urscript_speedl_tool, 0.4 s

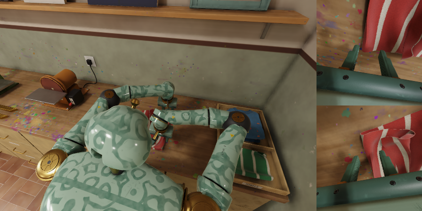R 13 673 460, 4 98 17, -96 0 26, 44. L 55 668 669, 7 97 24, -97 1 23, 44. Base. Camera 738, -1 68 73, 100 1 0

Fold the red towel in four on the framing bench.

speedl(in_tool([0.002, 0.007, 0.066, 0.00, 0.00, 0.04]), a=5) # right
rq_move(159) # right
speedl(in_tool([0.011, -0.007, 0.074, -0.01, 0.00, -0.04]), a=5) # left
rq_move(159) # left
set_base([0.000, 0.000, 0.000])
